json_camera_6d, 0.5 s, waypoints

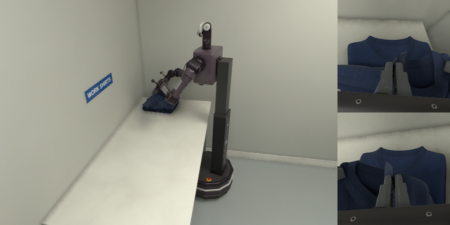R -110 -252 2472, -67 72 18, 4 -21 98, 4. L -151 -196 2368, -46 39 80, 48 -64 59, 3. Base. Camera 1909, -4 -88 -47
{"right": {"position": [-0.110, -0.252, 2.472], "rotation": [-0.746, -0.657, -0.114, 0.038, -0.212, 0.976], "gripper": 0.004}, "left": {"position": [-0.151, -0.196, 2.368], "rotation": [-0.743, -0.660, -0.111, 0.484, -0.645, 0.591], "gripper": 0.003}, "base": [0.000, 0.000, 0.000]}

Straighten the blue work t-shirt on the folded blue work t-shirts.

{"right": {"position": [-0.167, -0.212, 2.533], "rotation": [-0.837, -0.547, -0.023, 0.103, -0.198, 0.975], "gripper": 0.001}, "left": {"position": [-0.214, -0.140, 2.401], "rotation": [-0.837, -0.546, -0.025, 0.420, -0.672, 0.610], "gripper": 0.000}, "base": [0.000, 0.000, 0.000]}
